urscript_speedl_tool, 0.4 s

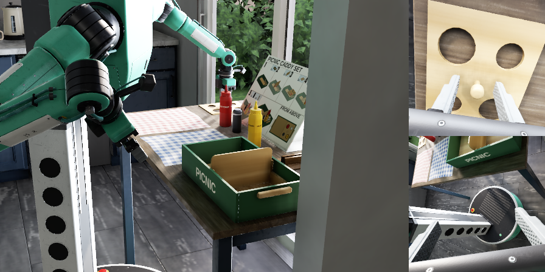R -156 337 963, 18 66 73, 55 54 -63, 110. L 99 606 2176, -1 100 0, 40 0 -92, 51. Base. Camera 630, 0 33 94, 100 -1 0

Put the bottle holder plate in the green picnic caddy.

speedl(in_tool([0.000, 0.000, 0.000, 0.00, 0.00, 0.00]), a=5) # right
rq_move(0) # right
speedl(in_tool([-0.001, 0.001, 0.000, 0.00, 0.00, 0.00]), a=5) # left
rq_move(255) # left
set_base([0.000, 0.000, 0.000])
